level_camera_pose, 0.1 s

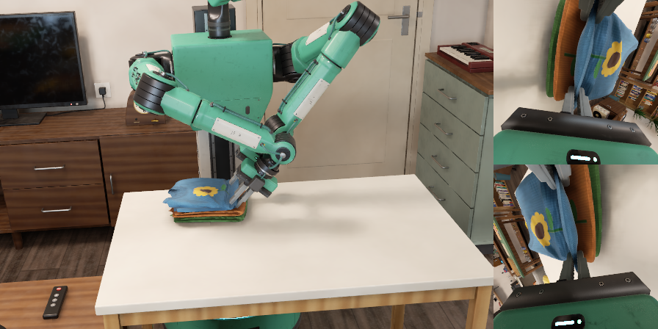R -55 745 1489, -64 76 4, 77 64 1, 8. L -59 745 1616, -64 76 -5, -76 -65 -3, 7. Base. Camera 1586, -1 39 92, 100 3 0
R486686622436576504577564501008 L485686654436576495424435497007 B500500500

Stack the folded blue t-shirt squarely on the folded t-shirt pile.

R487687622436577504577564502004 L486687654436577495423436497005
